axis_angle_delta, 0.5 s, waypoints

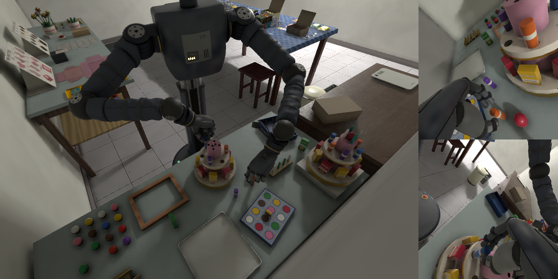R 411 -88 175, 14 5 -99, -32 95 0, 9, tips 14 34 125, 24 58 126, 6 58 125, -10 43 56, -22 42 51. L 590 51 67, 0 0 -100, -38 93 0, 26, tips 15 -26 124, 24 -67 126, 6 -68 125, -10 -41 66, -21 -39 59. Base. Camera 936 -235 740, -66 21 -73, 35 94 -5

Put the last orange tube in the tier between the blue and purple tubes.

right position: 0.3 0.0 -0.5; rotation: -0.34 0.94 0.00 6.6; gripper: 0.0; thumb: 0.2 1.2 -0.4; index: -0.1 -0.7 -0.2; middle: 0.0 -0.5 -0.2; ring: 0.0 -0.1 0.0; little: 0.1 0.0 0.0
left position: -0.1 0.0 -1.4; gripper: 0.0; thumb: 0.0 -1.0 0.0; index: 0.0 1.4 0.0; middle: 0.0 1.1 0.0; ring: 0.0 0.0 -0.1; little: 0.0 0.0 0.0
base: 0.0 0.0 0.0
